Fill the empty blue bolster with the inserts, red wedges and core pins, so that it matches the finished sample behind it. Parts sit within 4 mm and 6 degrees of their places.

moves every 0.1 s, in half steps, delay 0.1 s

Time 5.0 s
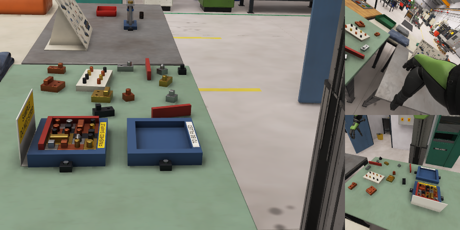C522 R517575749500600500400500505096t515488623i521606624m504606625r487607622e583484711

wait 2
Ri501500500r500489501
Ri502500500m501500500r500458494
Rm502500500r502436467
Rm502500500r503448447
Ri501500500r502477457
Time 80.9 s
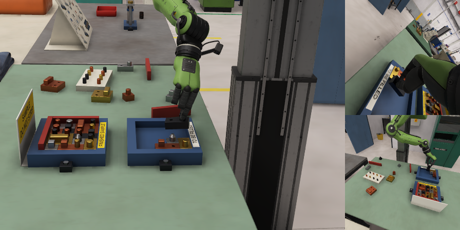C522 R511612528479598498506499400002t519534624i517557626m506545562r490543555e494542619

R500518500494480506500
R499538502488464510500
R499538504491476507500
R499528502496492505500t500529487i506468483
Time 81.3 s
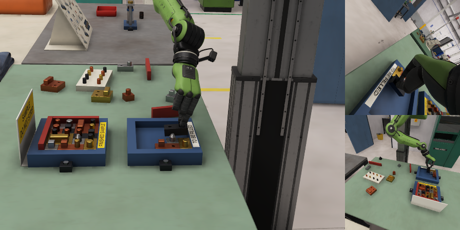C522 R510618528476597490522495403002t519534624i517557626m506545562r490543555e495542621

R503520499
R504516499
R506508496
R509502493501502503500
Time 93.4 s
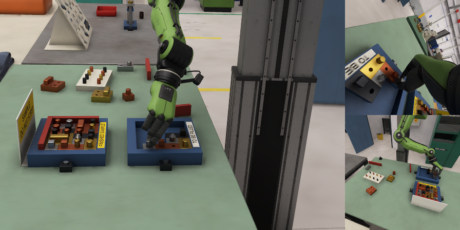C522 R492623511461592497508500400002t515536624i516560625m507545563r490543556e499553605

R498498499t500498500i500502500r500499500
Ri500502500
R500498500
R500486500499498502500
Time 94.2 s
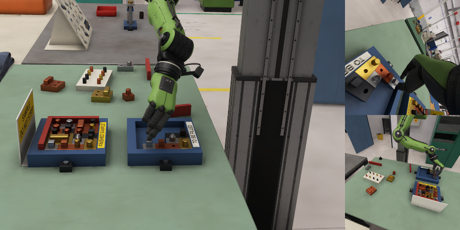C522 R492617510459591496510500400005t515533624i516561625m507545563r490542556e495550605

R502484501m500499504r500499507
Rm499500507r500499506
Ri499501500r500499505
Rm499500505
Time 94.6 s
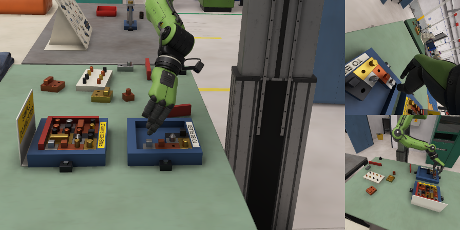C522 R492614511459591495510499401008t515530624i516563625m506543570r490540564e493548606

Rm500500502
Rm500500502
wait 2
Rt500499500i500502500m500500501
Rt500490502i500512502m499501510
Rt500475502i503527502m499509531
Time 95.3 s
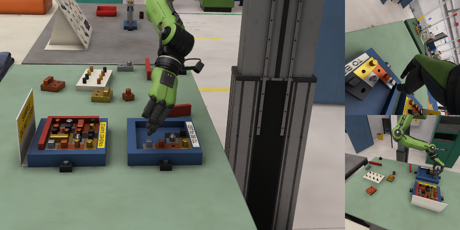C522 R492614511459591495510499401009t515530624i515565625m506543574r490540566e493548606

Rt500465500i507535500m498537548
Rt500467497i505527498m500560539
Ri503516496m501546520
Ri503507498m502528502
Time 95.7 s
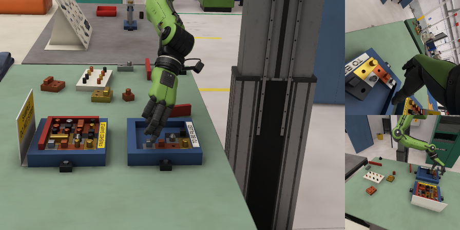C522 R492614511459591495510499401086t515493625i521601626m505588626r490540566e493548606

Rm501511499
hold
Rm500504500
B499500496
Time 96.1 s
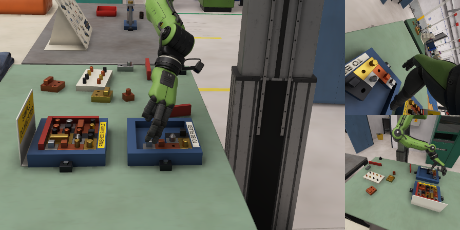C522 R492614511459591495510499401096t515488623i523606624m506605625r490540566e493548606

B494500486
B488500472
R498498506 B483501459
B478501447
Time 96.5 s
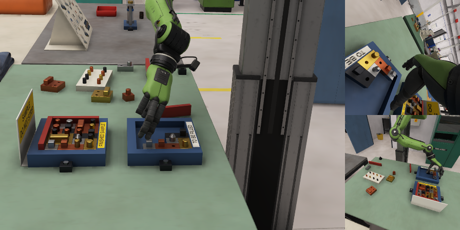C522 R487615519458591498505500400096t515488623i523606624m506606625r490540566e493548612

B474501439
R499498502 B471502432
B469502427
B470502429
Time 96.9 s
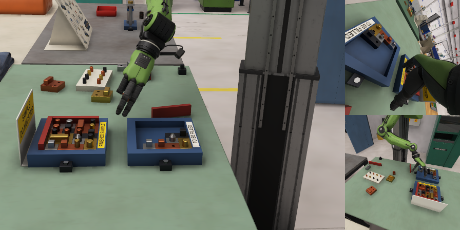C522 R473614553459591506485499401096t515488623i523606624m506606625r490540566e497548641

B471502432
B473502437
B477501446
B482501458
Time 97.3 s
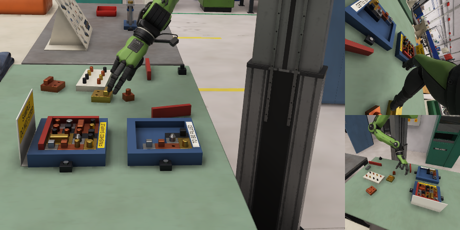C522 R467614591461591514465499406096t515488623i523606624m506606625r490540566e508547672

B487501470
R500500494 B493500483
B499500491
R500502494 B506500484
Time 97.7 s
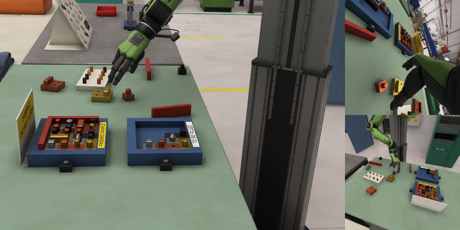C522 R467614605462591516458499409096t515488623i523606624m506606625r490540566e516548686

R499502497 B512500467
B517500451
B521499440
R499500502 B523499433
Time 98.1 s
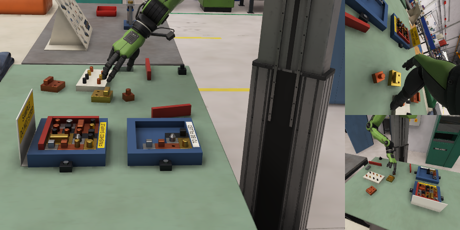C522 R462614614464591521449499414096t515488623i523606624m506606625r490540566e519548689

B522499434
B520499441
B516499452
B511500467
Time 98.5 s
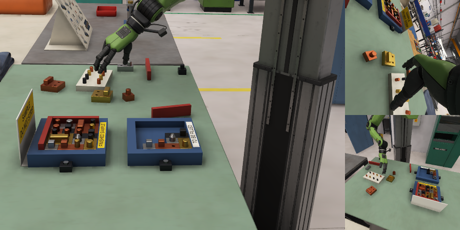C522 R455614632469591527433499425096t515488623i523606624m506606625r490540566e525548695

B506500485
R501498498
hold
R501500498
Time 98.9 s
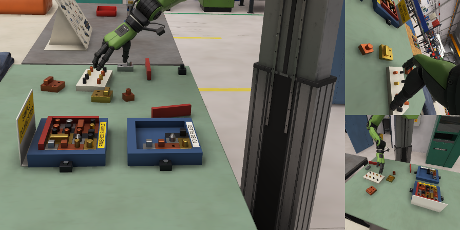C522 R454614637470591529430499429096t515488623i523606624m506606625r490540566e528548697

hold
hold
R478500496496512501500t500507502i500497501m500497500
R453500494492524499500t500515501i500489501m500489500
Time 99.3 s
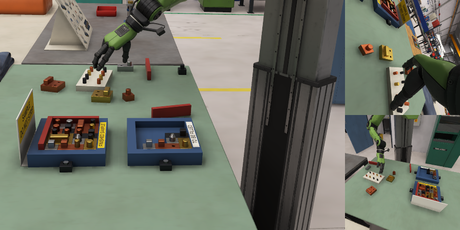C522 R454614636470591529429499429096t515488623i524606624m506606625r490540566e528548696

R429500491487534500500t500515501i500489501m500488500
R412500491485540501500t500511500i500488500m500488500
R400500494485546501500t500510500i500489500m500488500
R398498495484550498500t500513500i500488500m500488500
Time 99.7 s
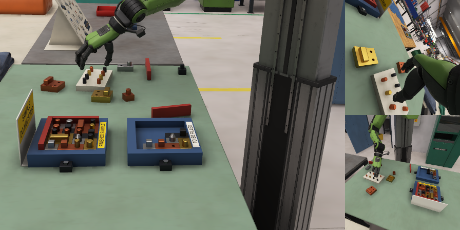C522 R438615634478594526413493451073t515504625i523592625m506593625r490540566e521553687

R400496494480552497500t500513500i500489500m500488500
R405496491478552496500t500511500i500489500m500488500
R415496488477552494500t500499500i500499500m500499500
R425496484477550494500t501504499i500497499m500497499r500501499
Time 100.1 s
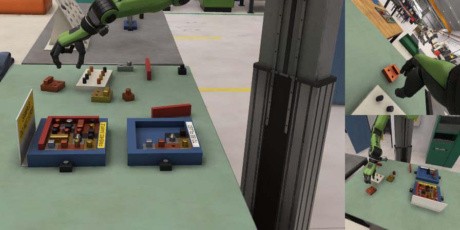C522 R417615632490598518401492490044t515518625i523578626m506577625r490540566e508557670

R437500486479544493500t500501500i500496500m500496500r500501500
R448504490481538493500t500504500m500495500
R465512496486524497500i500496500m500496500r500500501
R479518499492510499500t500506499m500498499r500499500
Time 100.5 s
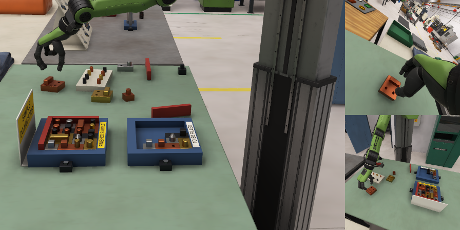C522 R405616628499600504402499522039t515520624i523574626m506574625r490541566e496555654

R491516501t501513497i500494499m500494498r500500497
R497510501t500503500i500498500m500498500r500500499
R499506502t500496501i500501500m500500501r500500501
hold
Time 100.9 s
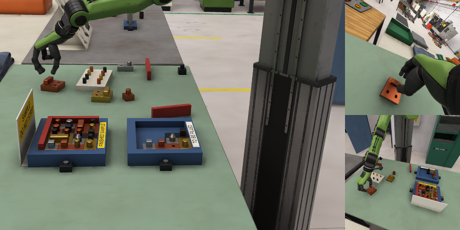C522 R403620628500600501403500524028t516528623i523570625m506570624r490540564e493553650

Ri500502500
Rm500501500
hold
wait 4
R500512500498500499500t500506500i500496500m500495500
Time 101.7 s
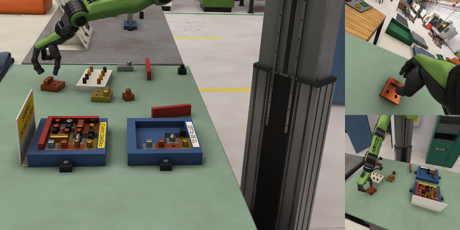C522 R403620628500600501403499524036t515522625i523573625m506572625r490540566e493553650

R500524500
R500526500498500499500m500495500
R500522500498500499500t500505500i500496500m500495500
R500518500498500499500t500504500m500495500
